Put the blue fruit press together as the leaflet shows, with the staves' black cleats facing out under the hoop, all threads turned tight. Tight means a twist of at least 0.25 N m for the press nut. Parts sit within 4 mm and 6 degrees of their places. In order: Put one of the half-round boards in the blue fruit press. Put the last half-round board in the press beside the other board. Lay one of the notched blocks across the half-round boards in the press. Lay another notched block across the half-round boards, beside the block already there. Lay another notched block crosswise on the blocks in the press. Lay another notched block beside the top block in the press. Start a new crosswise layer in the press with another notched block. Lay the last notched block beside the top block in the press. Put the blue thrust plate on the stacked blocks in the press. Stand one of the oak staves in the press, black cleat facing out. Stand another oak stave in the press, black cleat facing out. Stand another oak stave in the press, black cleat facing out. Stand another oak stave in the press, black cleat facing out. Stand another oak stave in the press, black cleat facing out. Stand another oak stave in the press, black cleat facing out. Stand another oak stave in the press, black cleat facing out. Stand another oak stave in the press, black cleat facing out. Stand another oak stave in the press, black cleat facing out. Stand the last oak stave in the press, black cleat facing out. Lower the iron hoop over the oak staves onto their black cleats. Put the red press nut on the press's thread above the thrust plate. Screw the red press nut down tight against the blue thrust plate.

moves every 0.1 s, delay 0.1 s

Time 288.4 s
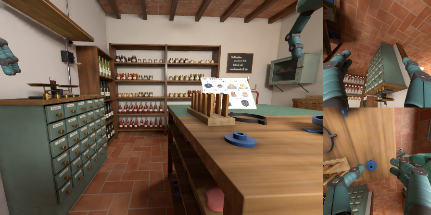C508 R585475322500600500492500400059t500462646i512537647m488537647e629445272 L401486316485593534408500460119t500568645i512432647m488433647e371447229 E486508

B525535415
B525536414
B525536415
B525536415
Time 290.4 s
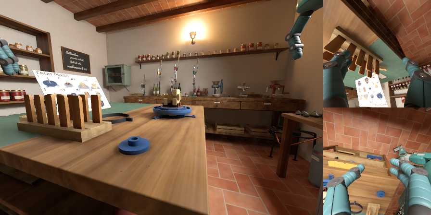C508 R585475322500600500492500400059t500462646i512537647m488537647e629445271 L401486316485593535408500460119t500568645i512432647m488433647e371447230 E486508

B512519456
B511517460
B510515464
B508514469
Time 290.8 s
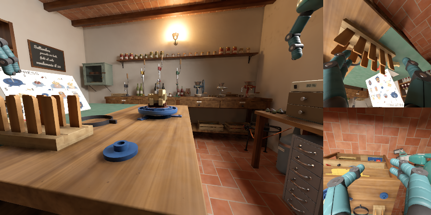C508 R585475322500600500492500400059t500462646i512537647m488537647e629445270 L401486316485593535408500460119t500568645i512432647m488433647e371447231 E486508

B507512474
B505509479
B504506484
B503504489
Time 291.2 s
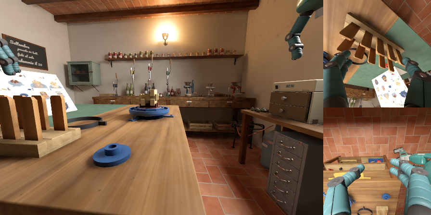C508 R585475322500600500492500400059t500462646i512537647m488537647e629445269 L401486316485593535408500460119t500568645i512432647m488433647e370447234 E486508

B502503495
hold
hold
hold
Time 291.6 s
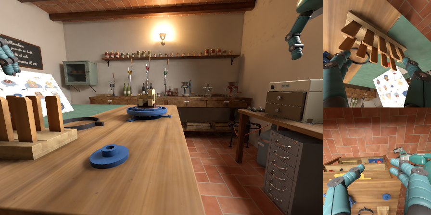C508 R585475322500600500492500400059t500462646i512537647m488537647e629445269 L401486316485593535408500460119t500568645i512432647m488433647e370447234 E486508

hold
hold
hold
E508502
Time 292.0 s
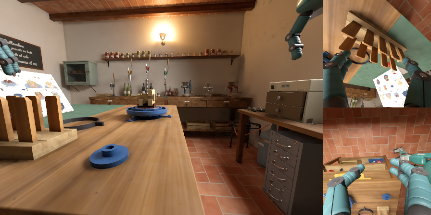C508 R585475322500600500492500400059t500462646i512537647m488537647e629445269 L401486316485593535408500460119t500568645i512432647m488433647e370447233 E486508

E532508
E565516
E595523
E611526
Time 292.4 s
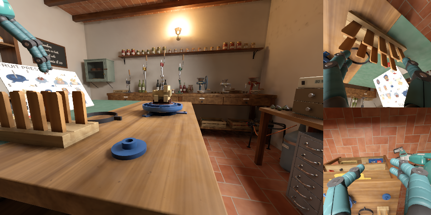C511 R599474307500600500476500403059t500462646i512537647m488537647e634444247 L417485331491593537403500476119t500568645i512432647m488433647e372446255 E496510

E609526
E588521
E554513
hold
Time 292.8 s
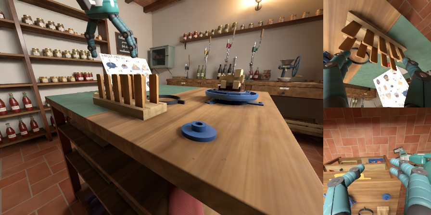C517 R622472257500600500437500422059t500462646i512537647m488537647e629442189 L468483357508593537402500519119t500568645i512432647m488433647e395444307 E521516

hold
hold
hold
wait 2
R491504506t500501500i500499500m500499500 L493501508t500494500i500504500m500505500
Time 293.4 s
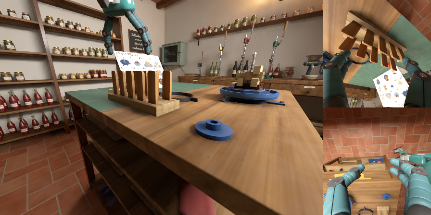C517 R624472250500600500433500426059t500462646i512537647m488537647e626441182 L475483358510593536403500525119t500568645i512432647m488433647e400443312 E524517

R481509513t500505499i500496500m500496500 L485503517
R467515523t500502500i500498500m500498500 L474505530i500504500
R457520530t500506499i500495499m500495499 L464507541i500504500m500503500
R450523535t500499500i500499500m500500499 L458508548t500500501i500502500
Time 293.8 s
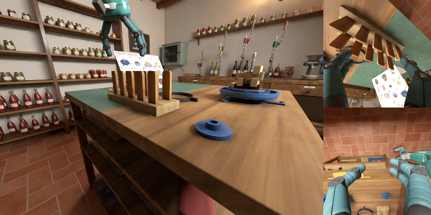C517 R616475256501600500433500426054t500465645i512535647m488535647e627441187 L469484366510593536403500525109t500563646i512436647m488437647e397445311 E524517

R447523536m500501500 L457508550500501500500t500501500i500502500m500501500
R447524536e498495552 L457508551t500497501i500503501m500503501
R447525536i500501500e494495554 L458509551t500490501i500508501m500508501
R447524537501501501500 L460514551t500498500i500501500m500502500
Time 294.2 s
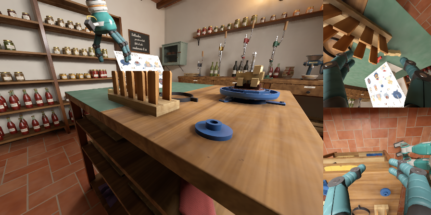C517 R593486271501600499433500426053t500464645i512534646m488535646e628439207 L450487387510593536403500526106t500563646i512439647m488439647e396448311 E524517

R447524536 L465521551t500494500i500504500m500504500
R447525537 L476532548501500500500t500505499i500496499m500495499
R448525536e475506558 L488543542
R448524536e469504555 L500544532
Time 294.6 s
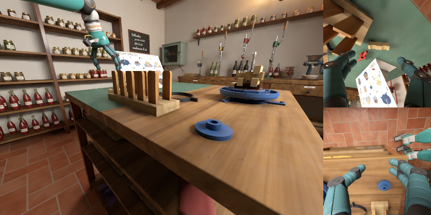C517 R570496287500600499432500427054t500464645i512535646m488535647e621440234 L435497409510593535403501526097t500557646i512443647m488443647e405453318 E524517

R448523536 L507538522
R448524535 L509528513
R449524534 L508519507
R456521530 L504509503
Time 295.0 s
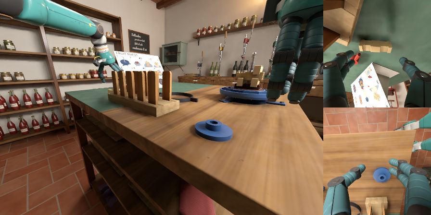C517 R547507303500600499432499427054t500464645i512535646m488535647e605444258 L436513420510593536403500526105t500562646i512439647m488439647e417462325 E524517

R464517525 L502503501
R475511518
R484507511
R492504505
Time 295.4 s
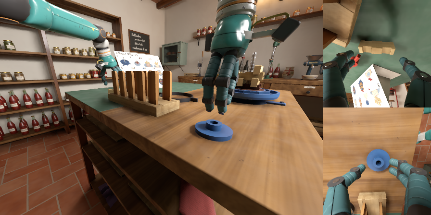C517 R531514314500600499432499427054t500464645i512535646m488535647e591449270 L438516421510593536403500526105t500562646i512439647m488439647e418463326 E524517

R497501502501500500500
hold
hold
R501500500
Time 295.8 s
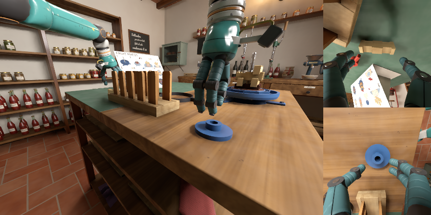C517 R529515316500600500432500427054t500464645i512535646m488535647e588450272 L438516421510593536403500526105t500562646i512439647m488439647e418463326 E524517

hold
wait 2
R502504497500500501500t500505500i500495500m500495500 L500502500500501500500
R503509494501501502500 L501504499501501500500
R502514496t500505500m500495500 L501505499
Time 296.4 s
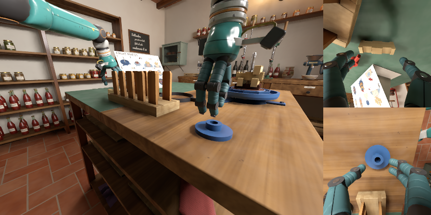C517 R529517315499600500432499427051t500466645i512533646m488534647e589450271 L438516421510593536404500526105t500562646i512439647m488439647e418463326 E524517

R501516499500500500500t500505500i500495500m500495500 L500506499
R500515500t500505500i500495500m500495500 L500512500500501499500
R500513500t500505500i500495500m500495500 L500517500
R500509500t500505500i500495500m500495500 L501516500
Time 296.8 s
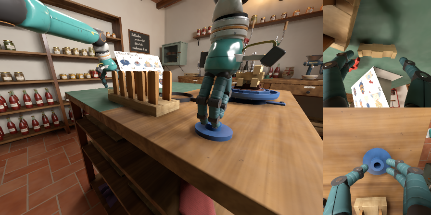C517 R530523314499600500431499427039t500472645i512527646m488528647e591453271 L438520420511592537404501527105t500562646i512439647m488439647e416465325 E524517

R500506500t500505500i500495500m500495500 L501513500
Rt500505500i500495500m500495500 L500509500
R500502500t500502500i500495500m500495500 L499506500
Rt500499500i500495500m500495500 L499503500
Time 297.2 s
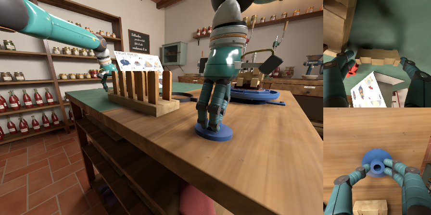C517 R530525314499600500431500427029t500477646i512522646m488522647e591455271 L438525420511592537404501527105t500562646i512439647m488439647e416468325 E524517

Ri500495500m500499500 L500502500
Ri500495500
Rt500505499i500498499m500497499
Rt500513496i500493497m500491497
Rt500517494i500490496m500487496
R500500500 Lt500495500i500504500m500504500
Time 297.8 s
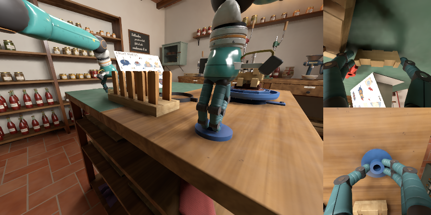C517 R530526314499600500431499427025t500477645i512518646m488520646e591455272 L438526420511592537404501527105t500562646i512439647m488439647e416468325 E524517

Ri500489496 L500500500t500494500m500505500
L500501500i500504500m500505500
R500492500 Li500505500m500505500
R500482500500502500500i500490497 Lm500505500
R500467501500509500500t500516495i500489497m500487496e499477496 Lt500499500i500505500m500505500
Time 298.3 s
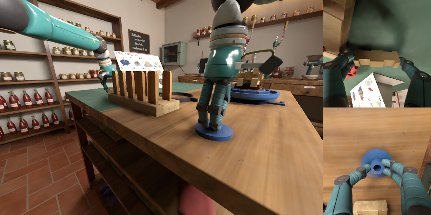C517 R530525314499600500431499427024t500478645i512518646m488520646e591455271 L438526420511592537404501527095t500556646i512444647m488444647e416468325 E524517

R500454500500518500500t500518494i500487496m500485495e497471495 Lt500501500i500501500m500501500
R500448500500525499500t500519492i500485494m500483494e496470494 Lt500492501i500506501m500506501
R499449501500529499500t500520492e495470494 Lt500482501i500512501m500513501
R499457501500527500500e494475494 Lt500475499i500517500m500518500
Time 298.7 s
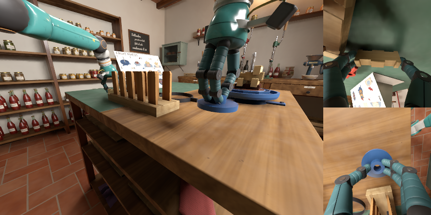C517 R530507314499600501416500446023t500478645i512518646m488520647e590444269 L438526420511592537404501527094t500557646i512446647m488446646e416468325 E524517

R500464501500521500500 Lt500477499
R501476499499515500500 Lt500475498i500519499m500520499
R500483500500509500500
R500493500 Lt500476499
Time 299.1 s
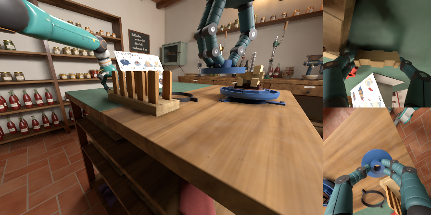C517 R530492314500600500403500476023t500478645i512517646m488520647e588435267 L438526420511592537404501527090t500555646i512447647m488447647e416468325 E524517

R500497500500501500500 L500498500
R500499500 L499491500
L499482499500501500500
L498469496500506500500
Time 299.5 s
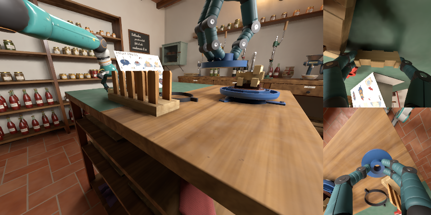C517 R530490314500600500402500480023t500478645i512517646m488520647e588434267 L438525420511592537404501527090t500555646i512448647m488448647e416468325 E524517

L497456493500513500500
L498446488500520500500
L503443482500526500500
L513446475500529500500e491474493
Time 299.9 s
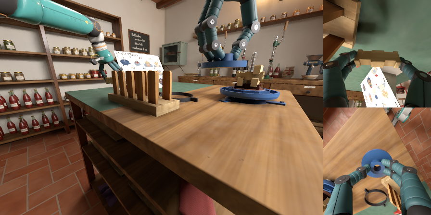C517 R530490314500600500402500480023t500478645i512517646m488520647e588434267 L437507417517592534410500544090t500555646i512448647m488448647e413460323 E524517

L523452469500531500500
L531462463499532500500
L537473459499531500500
L540480456499531500500
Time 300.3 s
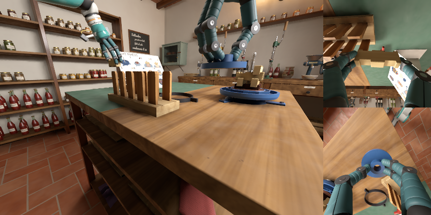C517 R530491314500600500402500480023t500478645i512517646m488520647e588434267 L446486404530592523439500580090t500555646i512448647m488448647e409451320 E524517

L541483455499530499500
L542484454499530499500
L543485454500530500500
L543486455500530500500
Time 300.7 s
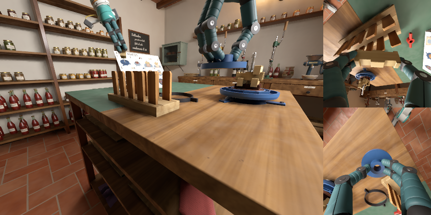C517 R530491314500600500402500480023t500478645i512517646m488520647e588434267 L464478384537592507481500598090t500555646i512448647m488448647e406449318 E524517

L542486455499530500500
L540486457499529499500
L537487461499526499500
L531489467499522500500e519493506
